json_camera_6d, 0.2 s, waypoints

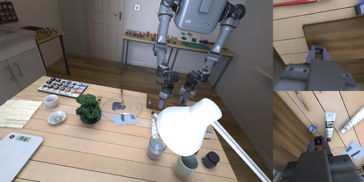R 164 94 829, -13 80 58, -53 45 -72, 24. L 335 83 927, -12 80 59, -90 -34 27, 24. Base. Camera 616, 13 -79 -59
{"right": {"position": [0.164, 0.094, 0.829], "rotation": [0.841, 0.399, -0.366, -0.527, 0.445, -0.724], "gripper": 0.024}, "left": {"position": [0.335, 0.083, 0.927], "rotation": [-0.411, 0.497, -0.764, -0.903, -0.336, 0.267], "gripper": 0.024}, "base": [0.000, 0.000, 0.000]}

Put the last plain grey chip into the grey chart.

{"right": {"position": [0.178, 0.093, 0.833], "rotation": [0.736, 0.471, -0.486, -0.664, 0.367, -0.651], "gripper": 0.000}, "left": {"position": [0.349, 0.065, 0.913], "rotation": [-0.419, 0.494, -0.762, -0.899, -0.340, 0.274], "gripper": 0.000}, "base": [0.000, 0.000, 0.000]}
